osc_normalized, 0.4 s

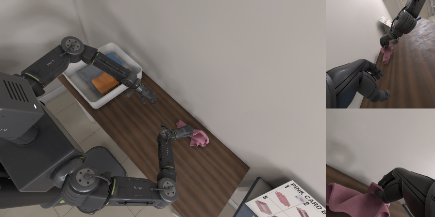R 626 -311 879, 51 -22 -83, 76 -34 56, 1, tips 15 35 103, 18 49 106, 3 49 105, -10 43 103, -23 45 92. L 552 -27 927, -1 -17 -98, -53 84 -14, 37, tips 12 -15 104, 18 -64 105, 4 -64 105, -11 -65 102, -23 -66 92. Base. Camera 188 -357 1828, 40 24 -89, 70 -70 13

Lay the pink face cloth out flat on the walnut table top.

[-0.007, 0.005, 0.062, 0.023, 0.055, -0.014, 1.00, 0.000, 0.000, 0.000, -0.002, -0.007, 0.001, -0.002, -0.006, 0.002, 0.000, 0.000, 0.000, 0.000, 0.000, 0.000, 0.000, 0.000, 0.000, 0.000, 0.000, 0.000, 0.10, 0.000, 0.000, 0.000, 0.000, 0.000, 0.000, 0.000, 0.000, 0.000, 0.000, 0.000, 0.000, 0.000, 0.000, 0.000, 0.000, 0.000, 0.000]
